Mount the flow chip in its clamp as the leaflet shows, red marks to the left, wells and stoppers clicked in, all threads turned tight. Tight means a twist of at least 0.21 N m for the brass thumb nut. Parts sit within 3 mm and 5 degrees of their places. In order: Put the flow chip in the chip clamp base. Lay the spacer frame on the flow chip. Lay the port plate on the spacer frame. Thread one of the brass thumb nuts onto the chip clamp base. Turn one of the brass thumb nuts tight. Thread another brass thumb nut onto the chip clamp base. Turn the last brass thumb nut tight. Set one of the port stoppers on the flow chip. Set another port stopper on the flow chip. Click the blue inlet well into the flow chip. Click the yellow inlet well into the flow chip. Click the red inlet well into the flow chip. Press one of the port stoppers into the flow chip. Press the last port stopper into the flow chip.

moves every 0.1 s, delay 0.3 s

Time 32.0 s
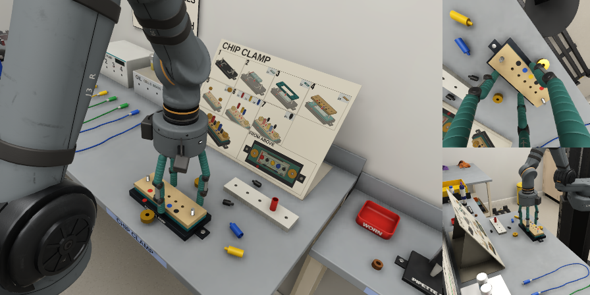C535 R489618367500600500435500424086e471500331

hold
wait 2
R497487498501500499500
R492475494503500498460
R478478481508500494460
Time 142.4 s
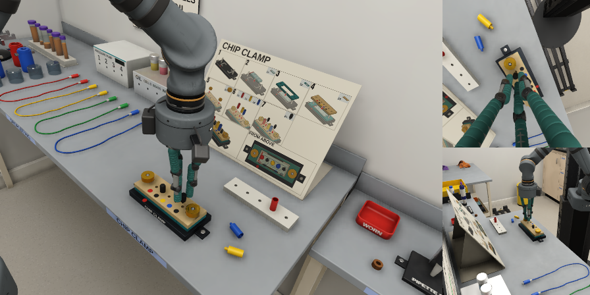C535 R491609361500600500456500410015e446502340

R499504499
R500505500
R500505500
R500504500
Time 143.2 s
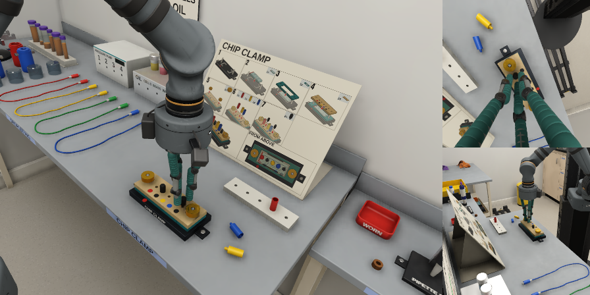C535 R491612361501600499456499410015e447503341

hold
R500501500
R500502500500500500510
R500502500500500500506
hold
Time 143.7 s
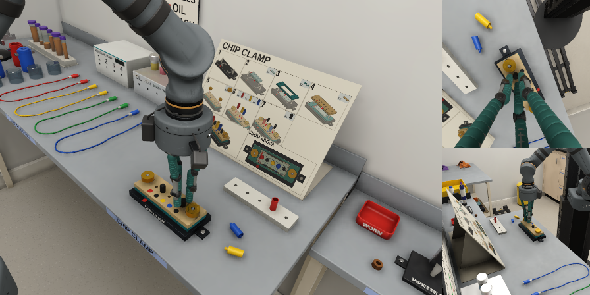C535 R491613361501600499456499410015e447503341

hold
hold
R500497500
R500493500500500500506
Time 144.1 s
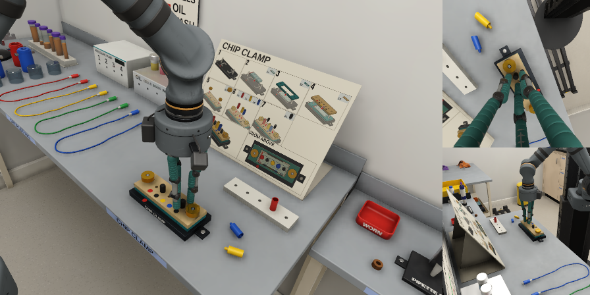C535 R491613361501600499456499410022e448504341

R500490500
R500489500500500500516
R500490500
R500493500
R500496500
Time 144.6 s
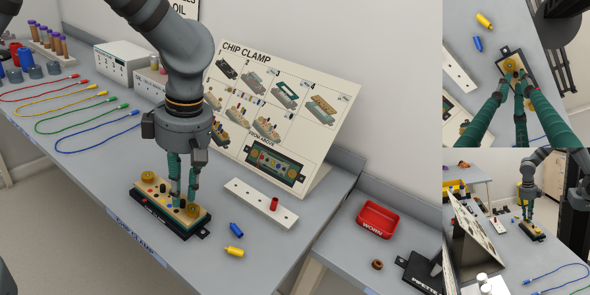C535 R491610361501600499456499410033e446502340

R500498500
hold
hold
R505495498505521495504
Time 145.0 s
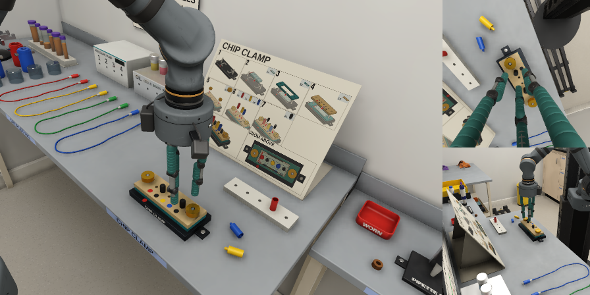C535 R491608361501600499456499410038e445501340

R511490495511542492500
R515490492515550492500
R519494492517550493500
R521497492519549496500
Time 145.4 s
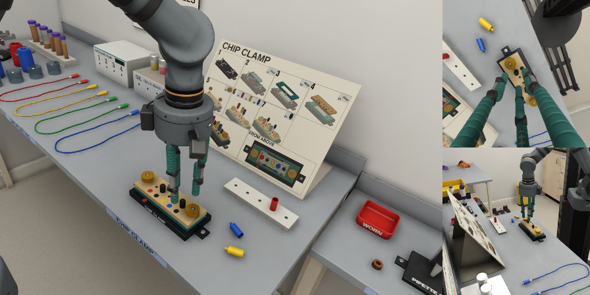C535 R492606361506600503439506421042e441500336

R521498492521549498500e493500485
R521500491520548502500e499504488
R520501492518547506500e507505493
R522503493516547509500e514502498
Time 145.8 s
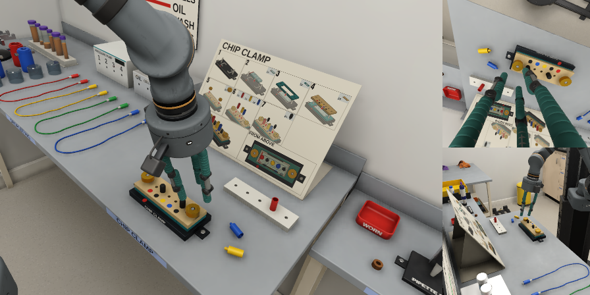C535 R502604356525595521403526498042e436498329

R522504493513546512500
R521504494509544516500
R519504495504541518500
R519507495501542519500
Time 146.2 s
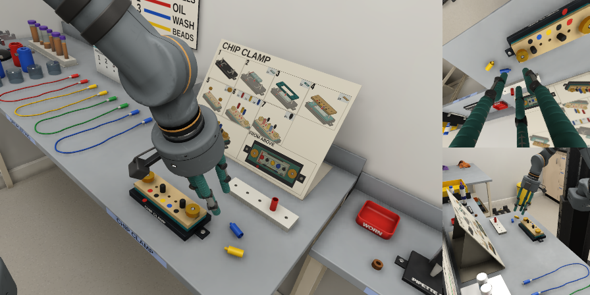C535 R509605352531592524420511559042e442499328

R520510495499547519500
R519513495497550518500
R516517496495551516500
R510518498495542511500
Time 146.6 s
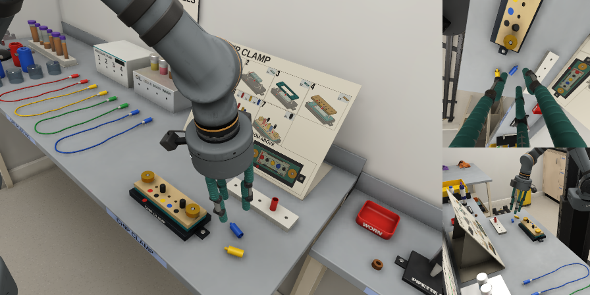C535 R518607350518597514472491595042e458503331

R504517499496528506500
R500511500498515503500
R500505500
hold
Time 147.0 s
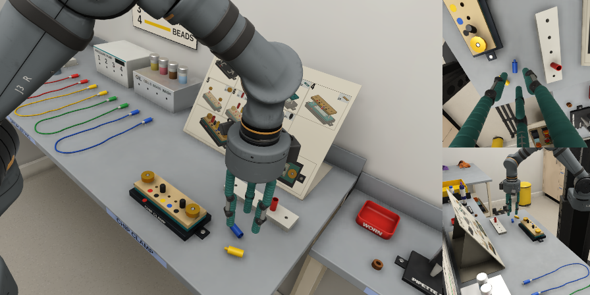C535 R524615349501600501541499591042e473511336

hold
hold
hold
R500500500500500500494
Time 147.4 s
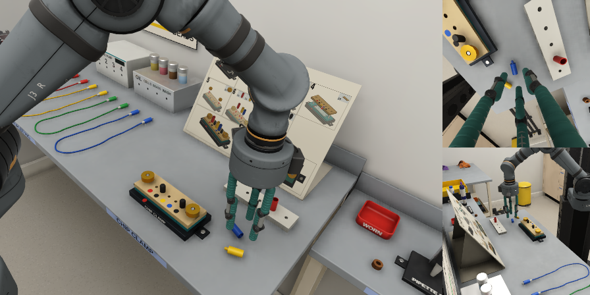C535 R524616349500600500545500589042e474512336

R500503499
R500508497
R500514498
R500517499
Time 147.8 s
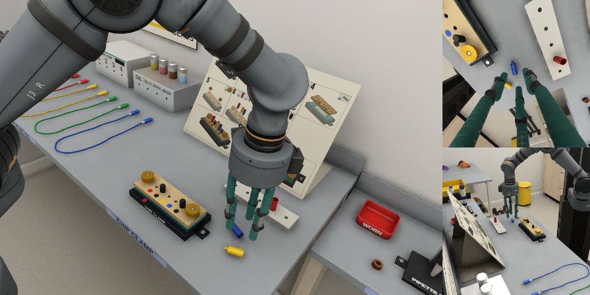C535 R524617348500600500545500589038e474512336

R500514500
R500508500
hold
hold
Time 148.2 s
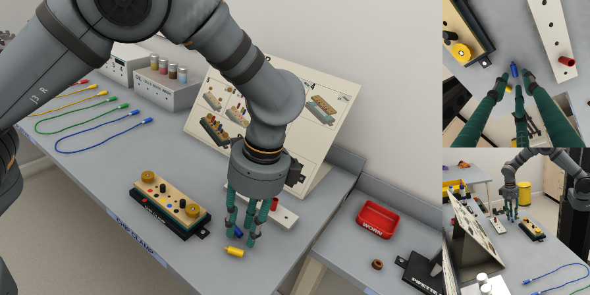C535 R524623348500600500545500589036e476515336

hold
R500500500500500500478
hold
hold
hold
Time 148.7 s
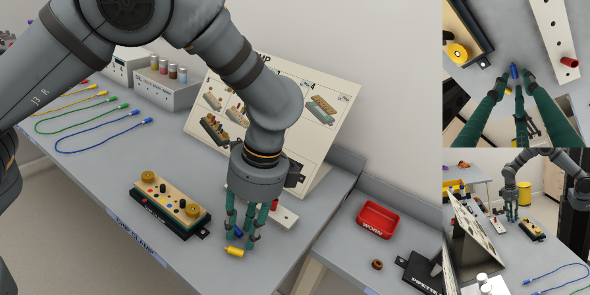C535 R524624348500600500545500589036e476516337

hold
hold
hold
R500500500500500500495
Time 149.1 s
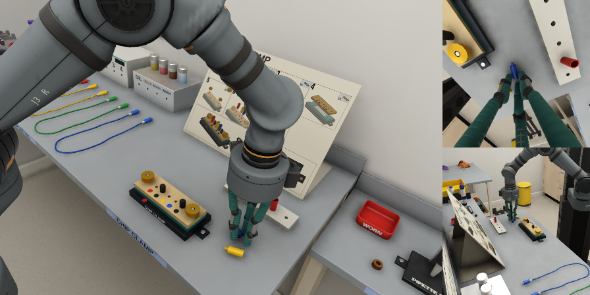C535 R524624348500600500545500589018e476516337

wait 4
R498488500499509498500
R495475500497518497500
R485466501493524501500
R477464502489528506500
R468469502486529509500
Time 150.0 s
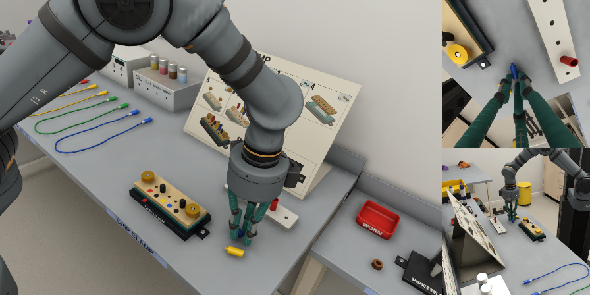C535 R523620348502600500553500585018e472513337

R461474502484529509500
R456481502482529507500
R453487502481528506500
R452494502480527505500
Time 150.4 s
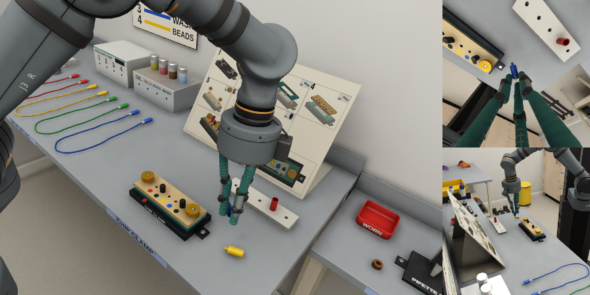C535 R510605349488598483584519551018e467509342

R452499502479527503500
R453506502478526502500
R457512503479524501500
R473520502484517500500
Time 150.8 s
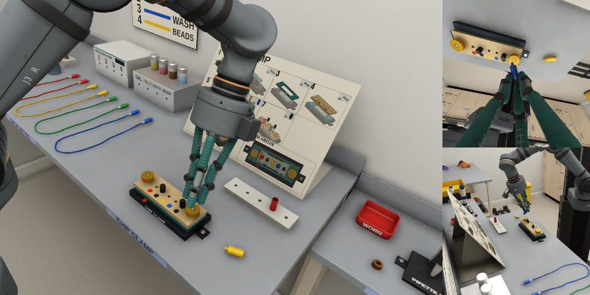C535 R492601350473591467594532512018e464511349

R489526501491509500500
R498524500
R501517500500501500500
R502508503
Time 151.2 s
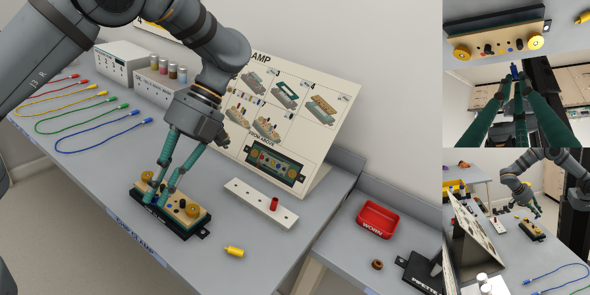C535 R478608352461579454592531475018e466520357

R503503505502500499500
R504498504506500494500
R503495502511500490500
R502493502515500488500
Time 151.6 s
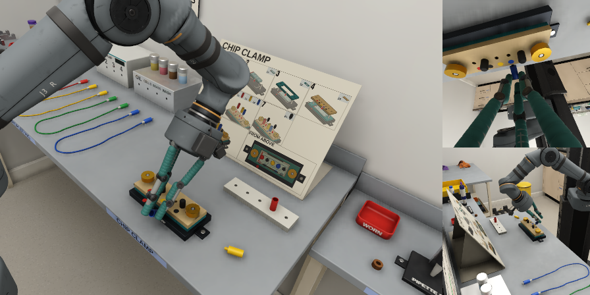C535 R478614352459579453591531473018e467523358

R502493503516500487500
R503494504515500487500
R503495505515499488500
R504496505515499488500
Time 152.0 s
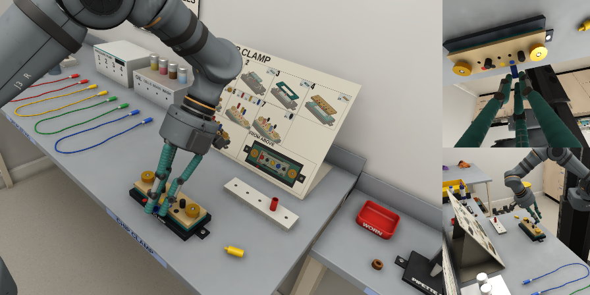C535 R479612353472590468595522477018e455512349

R504498505514500488500
R504499504512500490500
R503499503509500492500
R501499500505500496500
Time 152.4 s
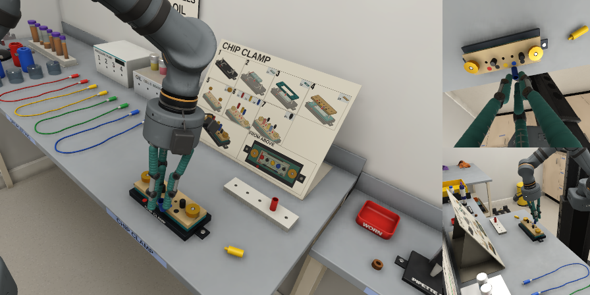C535 R481610355490599489598508481018e441505340

R497498497
R498489498500500500500
R502481503
R510484513
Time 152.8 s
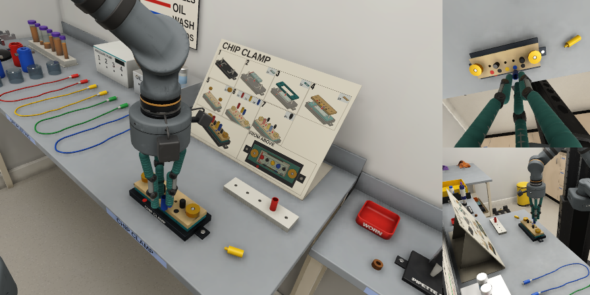C535 R481610355500600500598500481017e436502335

R516494519
R513505516
R507510508
R502507503
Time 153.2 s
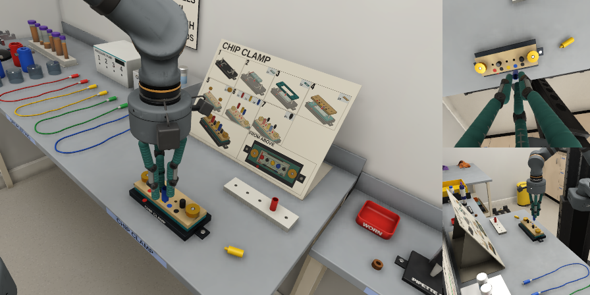C535 R484604359500600500598500481017e437502337

R500502500
hold
hold
hold
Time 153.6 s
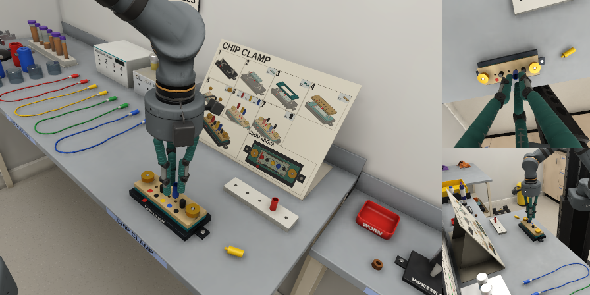C535 R486606362500600500598500481017e440504339

R501501500
R501503500501500499500
R501504500
R500503499
R500503500
